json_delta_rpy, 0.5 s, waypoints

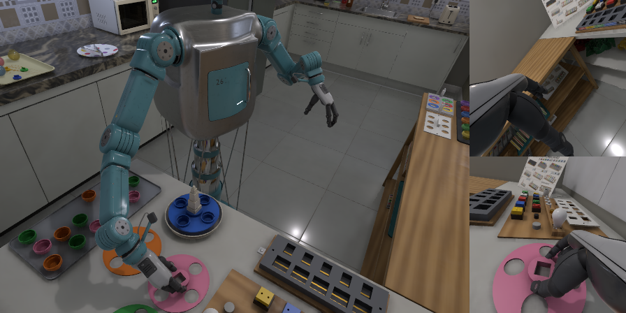R 465 -483 858, 10 52 -85, 98 -19 0, 31, tips 16 15 124, 16 79 126, 7 43 71. L 360 283 1053, 0 0 -100, -100 0 0, 96, tips 15 12 123, 21 -106 124, 4 -106 125. Base. Camera 842 -706 1632, -54 58 -61, 69 72 8

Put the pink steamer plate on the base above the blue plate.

{"right": {"position": {"x": 0.3, "y": 0.3, "z": 16.4}, "grip": 0.16, "thumb": {"thumb_x": 1.5, "thumb_y": 27.5, "thumb_z": -6.0}, "index": {"index_x": 1.7, "index_y": -27.0, "index_z": -6.2}, "middle": {"middle_x": 0.0, "middle_y": 0.1, "middle_z": -5.0}}, "left": {"position": {"x": 0.3, "y": -0.2, "z": 0.0}}, "base": {"forward": 0.1, "left": 0.1, "turn_left": 0.0}}
